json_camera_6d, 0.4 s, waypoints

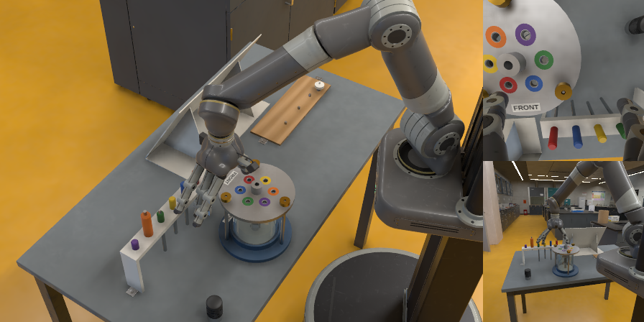R -47 68 1608, -1 68 73, -64 56 -53, 152, tips 0 -92 176, 30 124 158, 0 90 179, -30 125 157. Base. Camera 1431, 0 -69 -73
{"arm": {"position": [-0.047, 0.068, 1.608], "rotation": [0.768, 0.471, -0.435, -0.641, 0.558, -0.527], "gripper": 0.152, "thumb": [0.000, -0.092, 0.176], "index": [0.030, 0.124, 0.158], "middle": [0.000, 0.090, 0.179], "ring": [-0.030, 0.125, 0.157]}, "base": [0.000, 0.000, 0.000]}

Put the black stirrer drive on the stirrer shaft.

{"arm": {"position": [-0.051, 0.091, 1.556], "rotation": [0.768, 0.467, -0.439, -0.641, 0.554, -0.532], "gripper": 0.127, "thumb": [0.000, -0.076, 0.176], "index": [0.030, 0.125, 0.157], "middle": [0.000, 0.072, 0.178], "ring": [-0.030, 0.125, 0.157]}, "base": [0.000, 0.000, 0.000]}
